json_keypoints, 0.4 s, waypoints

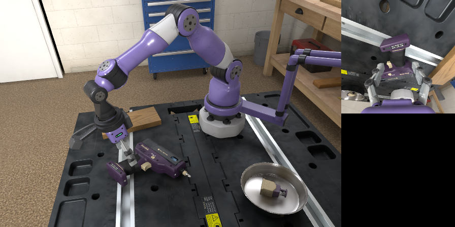R 332 -107 884, -17 6 -98, -33 -94 0, 65. Camera 632 296 1359, -63 -51 -59, -61 79 -5
{"arm": {"points": [352.8, -114.5, 1002.2, 346.1, -67.1, 884.3, 318.1, -147.1, 884.2]}}

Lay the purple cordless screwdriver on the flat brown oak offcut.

{"arm": {"points": [356.7, -116.9, 977.4, 351.4, -70.8, 859.4, 321.1, -146.8, 859.5]}}
